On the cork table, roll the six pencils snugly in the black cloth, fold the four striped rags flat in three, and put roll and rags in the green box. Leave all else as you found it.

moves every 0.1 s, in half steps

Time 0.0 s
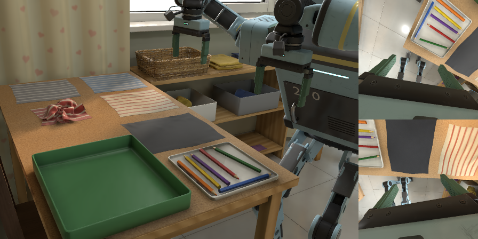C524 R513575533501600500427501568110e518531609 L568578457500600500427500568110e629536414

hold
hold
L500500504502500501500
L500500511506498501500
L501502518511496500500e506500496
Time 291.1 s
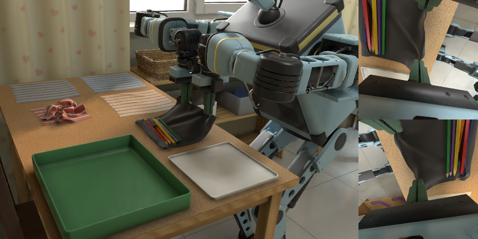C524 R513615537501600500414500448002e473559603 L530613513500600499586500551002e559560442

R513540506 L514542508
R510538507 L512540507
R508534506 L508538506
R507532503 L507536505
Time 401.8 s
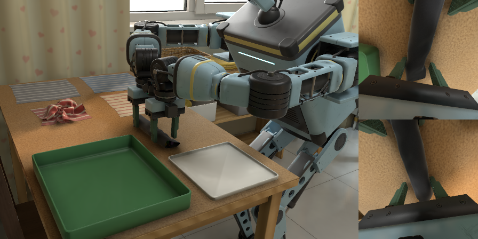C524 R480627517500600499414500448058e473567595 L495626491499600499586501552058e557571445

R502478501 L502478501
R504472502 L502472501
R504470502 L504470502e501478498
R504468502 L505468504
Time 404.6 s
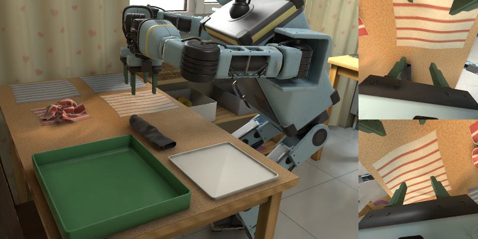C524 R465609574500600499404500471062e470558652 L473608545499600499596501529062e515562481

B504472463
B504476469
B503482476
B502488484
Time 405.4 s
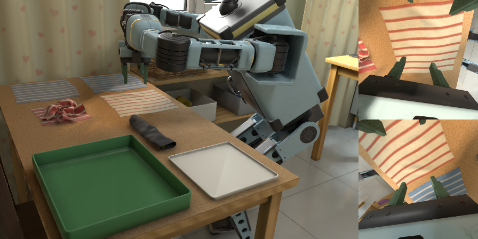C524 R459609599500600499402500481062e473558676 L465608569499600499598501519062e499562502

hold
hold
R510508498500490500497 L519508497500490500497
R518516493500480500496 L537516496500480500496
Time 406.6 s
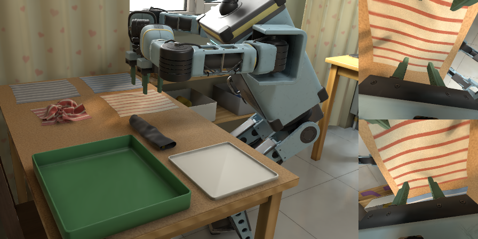C524 R467617597500600500412500453049e472564674 L481616568499600499588501548049e502567495

R508518497500494500500 L516520498500492500500
R505518498500496500497 L511518500500496500497e502502496
R503520499 L508518501
R502522501 L506520501
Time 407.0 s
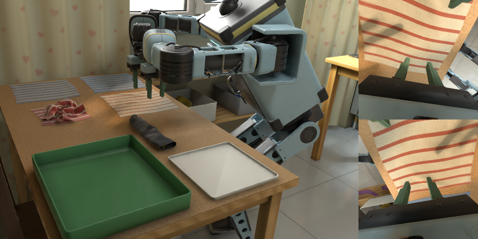C524 R469621596500600500414499449043e472566674 L484620568499600499586501552043e502568494

R502522501 L504524500
R502522501e500504500 L504524500
R502522501 L504520502
R500518500 L502518501
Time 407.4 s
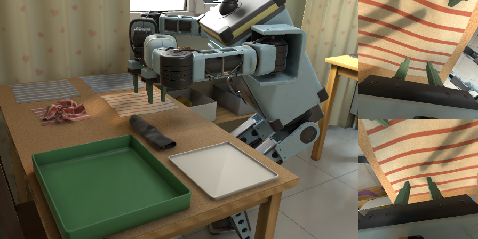C524 R469627597500600500414500449043e472567674 L485626568499600499586501552043e502571494

R500514500 L502514501
R500508500 L500510500
R500504500 L500504500
hold
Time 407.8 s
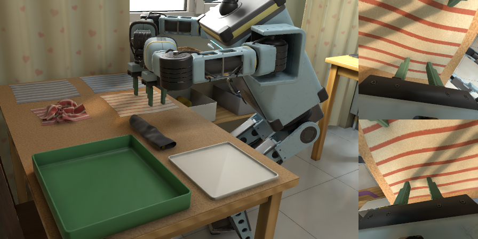C524 R469629597500600500414500449043e472569674 L485628568499600499586501552043e502573494

hold
hold
R500502500 L500502500
R500506500 L500508500
R500510500 L500510500
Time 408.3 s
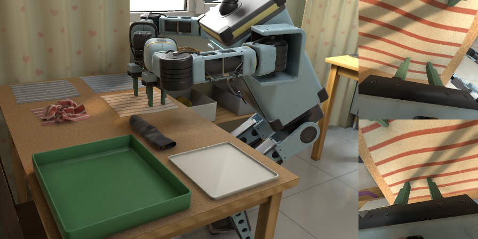C524 R469630597500600500414499449043e472569674 L486629568499600499586501551043e503573494

R500508500 L500508500
R500508500 L500508500
hold
L500506500
hold
R500506500
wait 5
R500506500500500500500
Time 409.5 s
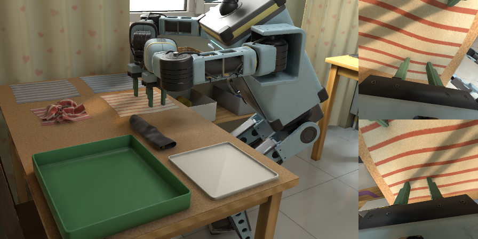C524 R469630596500600500414500449043e472569674 L486629568500600500586500551043e503574494

R500506500501500498500
L500506500501500498500
hold
hold
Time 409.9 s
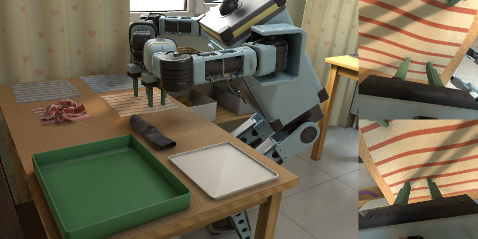C524 R469630597500600500414501449043e472569674 L486629568500600500586500551043e503574494

hold
hold
R500508500
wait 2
R500506500500500500495 L500506500500500500496
hold
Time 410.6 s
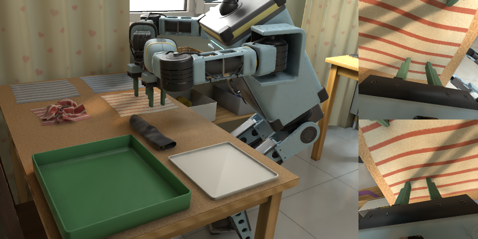C524 R469630597500600500414500449040e472569674 L486629568500600500586500551040e503574494

L500506500500498500497
hold
R500508500501500498494 L500508500500500500496
hold
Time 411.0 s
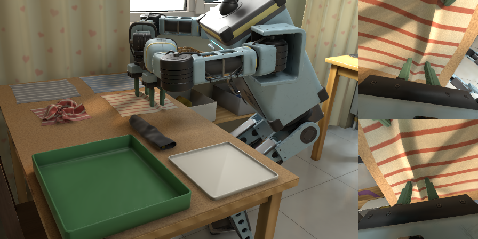C524 R469630596501600501414501449033e472569673 L486629568500600500586500552033e503574493

R500506500 L499506497
hold
R500508500500500500495 L498506499498500499494
hold
R502506501 L500506500
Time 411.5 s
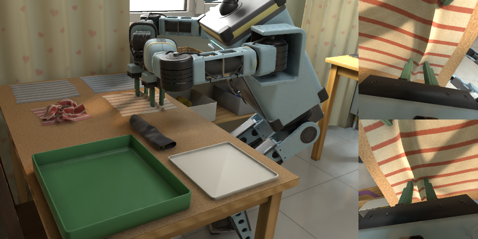C524 R469630596500600500414500449028e472569673 L486629568500600500586500552028e503574494

hold
R500506500501500498494 L500508500500500500494
hold
R500508500
L501506498
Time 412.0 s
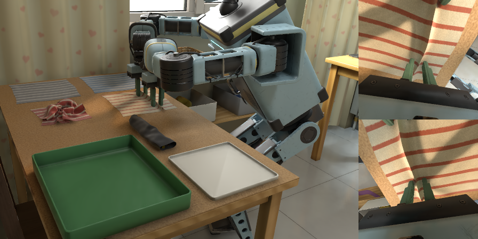C524 R469630596501600501414501449022e472569673 L486629568500600500586500552022e503574494

R502506501498500499494 L501506498500500500494
hold
R502508501 L498506499
hold
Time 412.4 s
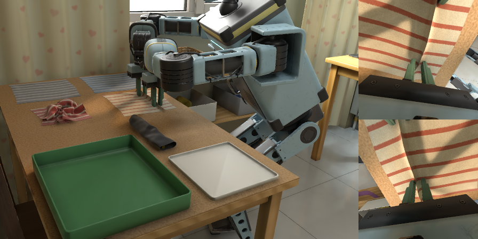C524 R469630596500600500414500449016e472570674 L486629568500600500586500552017e503574493

R502506501501500498495 L498508499498500499495
hold
R500508500500500500497
L500506500
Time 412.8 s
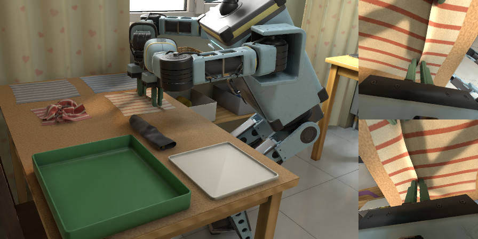C524 R469630596500600500414500448008e472570674 L486629568500600500586500551012e503574494

R500508500501500498497 L500506500500500500496
R500506500
R498506499500500500505
hold
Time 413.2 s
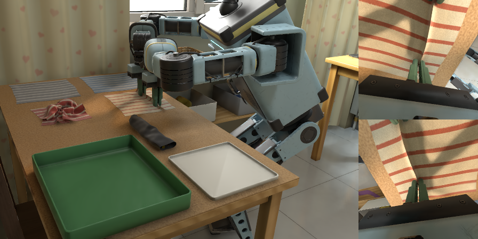C524 R470630596501600500414501448005e472570674 L486629568500600500586500551007e503574494

R498506499500500500495 L498506499500500500495
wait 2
R500508500 L499508497
hold
R500506500
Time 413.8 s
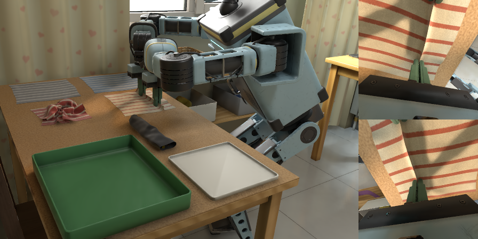C524 R470630596500600500414501448002e472570673 L486629568500600500586500551002e503574494

L499506497
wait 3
R498496499 L497496497
R496484498 L497484497
R495474498 L495474498
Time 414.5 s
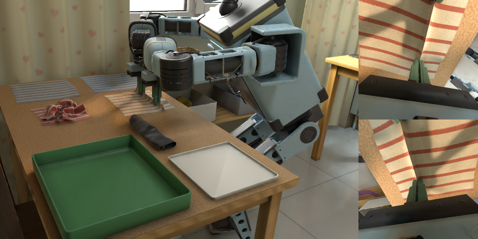C524 R469629596501600500414501448002e472569673 L485628568500600500586500551002e503573493

R495468496 L495468498
R493466495 L493464495
R490462493 L491462492
R489458491 L488458488
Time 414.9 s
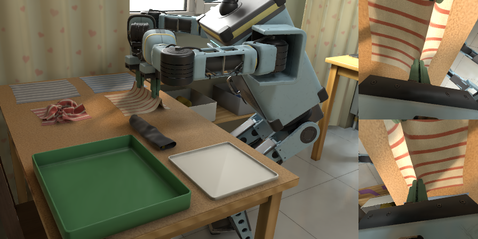C524 R467620595501600500414501448002e472565672 L483619567500600500586500551002e503569493

R488456488 L488456488
R487456485 L487456485
R486454483e498470484 L486454483
R488456482 L488456482
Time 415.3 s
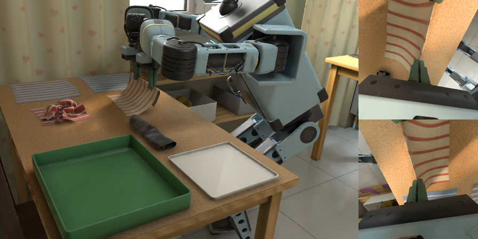C524 R465611592501600500414501449002e471560669 L481610564500600500586500551002e504564491

R490458483 L488458482e507474490
R494460480 L494460480e509470489
R497460477 L498460475e511476485
R503460469 L501460468e514484478
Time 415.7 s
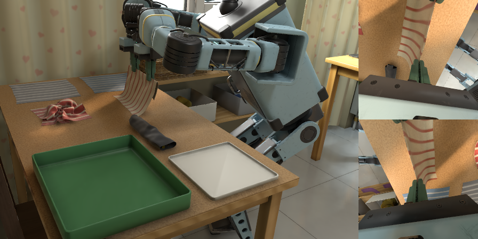C524 R463601587501600501414501449002e471555664 L480600558500600500586500551002e506559488

R505462463 L505462463e519482471
R507462459 L507464459
R511468459 L511468459499500497500e524474469
R513478460e501494477 L513476460e530468467
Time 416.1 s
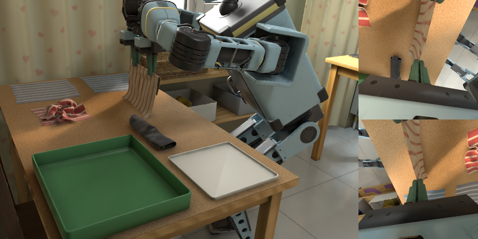C524 R465594578501600501414501449002e471551655 L481593550500600500586500552002e510554482

R512484462e503488464 L512482462e529476469
R512490464 L511490465
R513496466 L513498466
R514496467 L514498467
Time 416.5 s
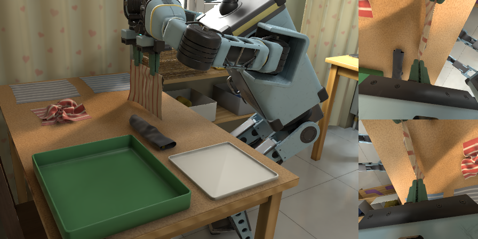C524 R468592571501600501414501449002e471549647 L484591543500600500586500552002e516552475

R517498466498498499500 L517498466500498500500
R514498469 L514498469
R512500473 L512498473
R509500480 L509500480
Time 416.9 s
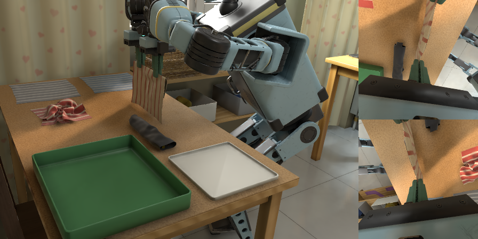C524 R471591564501600500415501448002e472549641 L487590536500600500585500552002e521553470

R506500487 L506500485
R503500493
hold
hold
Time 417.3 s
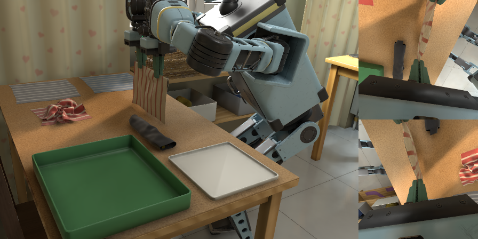C524 R472591562501600500415501448002e472549639 L488590535500600500585500552002e522553469

hold
hold
hold
hold
hold
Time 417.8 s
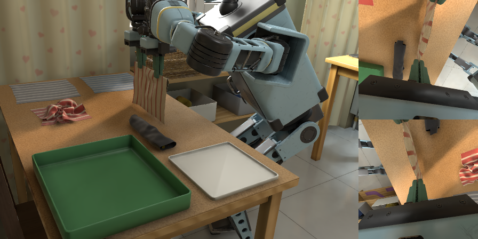C524 R472591563501600500415501448002e472549639 L488590535500600500585500552002e522553469

hold
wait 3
R505506504 L505508502
R508514506 L509514504
R510518507 L510518507
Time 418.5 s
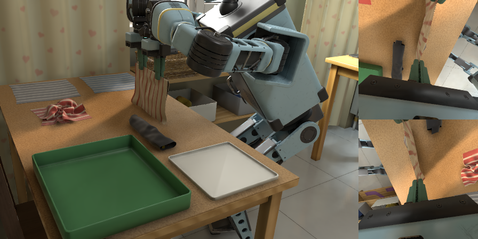C524 R473593563501600500415501448002e472549640 L489592535500600500585500552002e522554468

R512518507 L512520507
R514520508e498504510 L516520509
R516520509e498502510 L516518509
R518518510 L518518510
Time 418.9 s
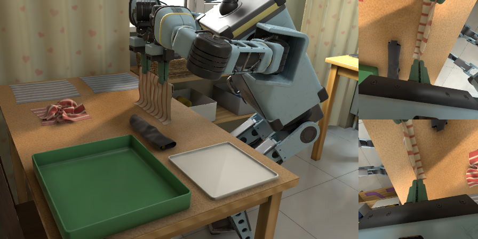C524 R476598565501600500415500448002e472551642 L492597537500600500585500552002e522555468

R519520511 L518520510e500502500
R519520512 L519520512
R520520513 L520520513
R520522513 L522522514
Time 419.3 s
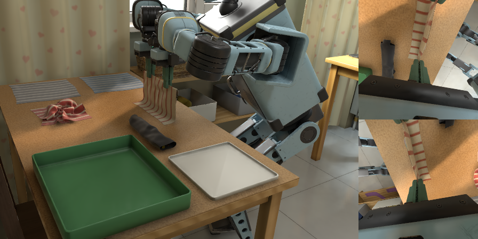C524 R480602568501600500415501448002e471553645 L496601540500600500585500552002e522556468

R523526512 L522524514
R525528513 L524526515
R524526515 L525528513
R522524514 L523524512
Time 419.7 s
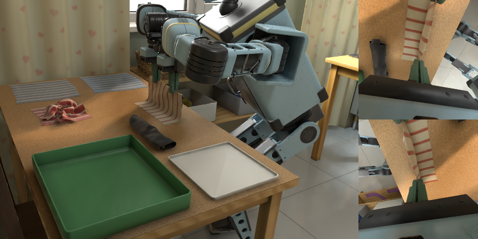C524 R485607571501600500415501448002e470556647 L501606542500600500585500552002e521559469

R519522512 L519520512
R516518509 L516518509
R512514507 L512516507
R510512507 L510512507
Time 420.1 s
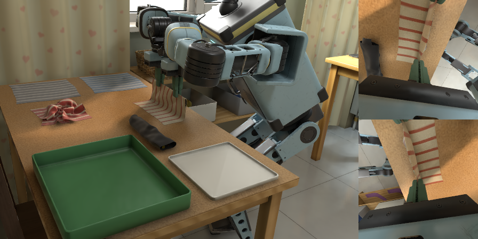C524 R488611573501600500415501448002e470558648 L505611545500600500585500552002e520561470

R508512506 L508510506
R505508502 L507508503
R504506502 L505506502
L502504501
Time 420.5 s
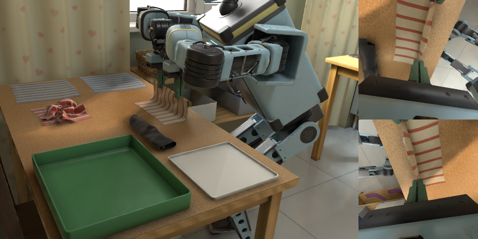C524 R490613574501600500415501448002e470559649 L506612546501600500585500552002e519562470

hold
hold
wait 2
R493502495503500497500 L493500495501500498500
R484504491504500495500 L484502491502500495500
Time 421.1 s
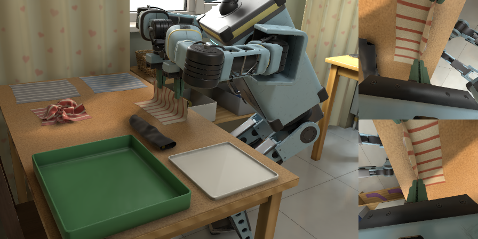C524 R489613573502600501415502448002e470559648 L505612545501600500585499552002e519562470

R480506487503500493500e501498487 L481506488505500493500
R481506489503500493500e501500487 L483508488505500493500
R483506488505500493500 L484508491505500493500
R482508490505500493500 L484508491503500493500
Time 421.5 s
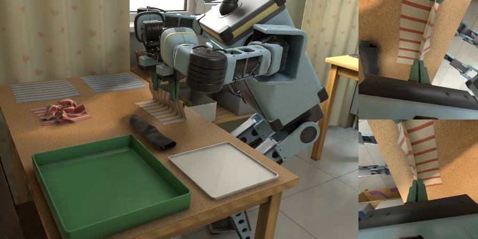C524 R486614571506600503415507448002e470560645 L502613543505600503585494552002e521565468

R482510490504500491500 L484510491504500491500
R484510491504500491500 L484510491506500492500
R486512492506500492500 L486512492506500492500e508504492
R486514492506500492500 L487514490506500492500
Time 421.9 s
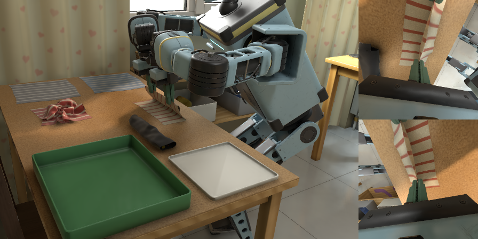C524 R482617569513599508416516449002e470562642 L498616541513599507584485552002e522566467

R486516492507500490500 L486514492506500492500
R486516492507500490500 L486516492505500489500
R486518492506500492500 L486518492505500489500
R486520492505500493500 L488520493506500492500
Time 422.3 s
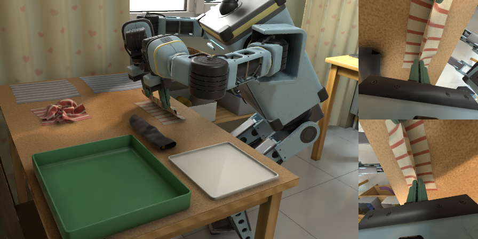C524 R479620567521597512417524449002e471565638 L495619539520597511583477551002e523569467

R488520493503500493500 L488520493505500493500
R490518493503500493500 L490520493503500493500
R493518497505500493500 L493518497503500493500
R495516498504500495500 L495514498504500495500
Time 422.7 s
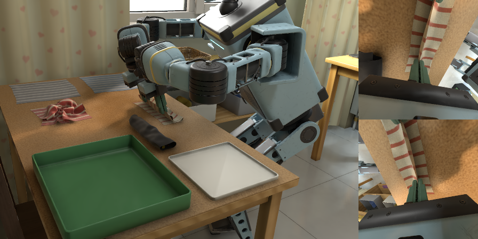C524 R476624566526595515418530451002e472569634 L493624538525596514582471550002e523572467

R497512497502500496500 L496510498503500497500
R499508497502500496500 L498508499
R498504499 L500504500501500498500
hold
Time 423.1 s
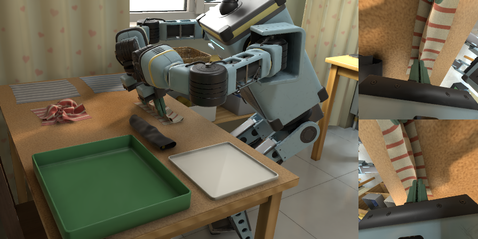C524 R476626565528594517419533451002e472570632 L492625537527595516581469549002e523573467

hold
hold
R502498501499500502510 L500498500499500502510
R502496501498500504508 L502496501498500504508
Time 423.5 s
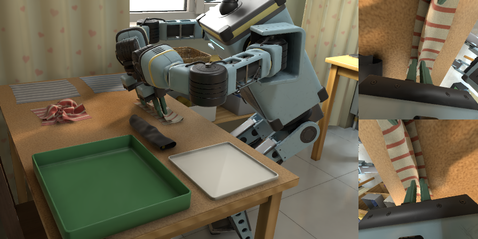C524 R476626565527595516419532451012e472570633 L493625537526595516581470549012e523573467

R502494501498500505500 L502494501497500503500
R500494500496500505507 L500494500496500505507
R498496499495500507500 L498498499497500507500
R498498499494500508509 L498500499496500509508
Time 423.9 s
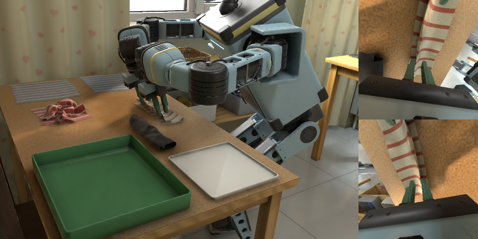C524 R476625565523596513418526450023e472569635 L492624537522597513583475550024e523572467

R496500498493500510500 L496498498493500510500
R495500498493500512508 L495498498493500512508
R495498498493500510500 L495500496493500510500
R495498496496500509508e498486504 L493500495493500510508
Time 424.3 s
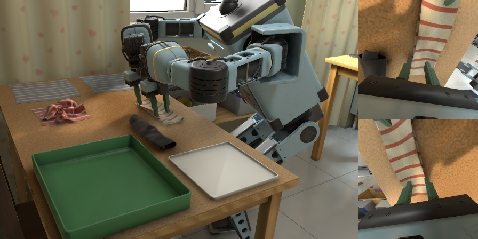C524 R475625565515598509416517449039e471568637 L492624537514599508584484551039e523571467

R493498495496502509500 L493498495494500508500
R493498495497500507509 L495498498497500507509
R491496496496500505500 L493496497498500505500
R492496494496500505508 L492496494496500505508
